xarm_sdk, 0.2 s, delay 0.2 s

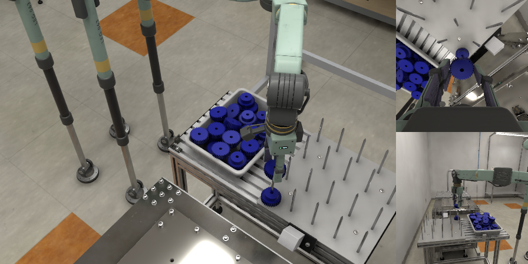R 708 -331 152, 0 1 -100, 46 -89 0, 50. Base. Camera 834 -974 1016, -30 59 -75, 91 40 -4
arm.set_servo_cartesian([707.9, -330.7, 151.8, -179.8, -0.3, 27.2])
arm.set_gripper_position(354)
base.move(0.0, 0.0, 0.0)

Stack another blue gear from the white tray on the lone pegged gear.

arm.set_servo_cartesian([707.8, -331.2, 128.9, -179.9, -0.3, 27.2])
arm.set_gripper_position(289)
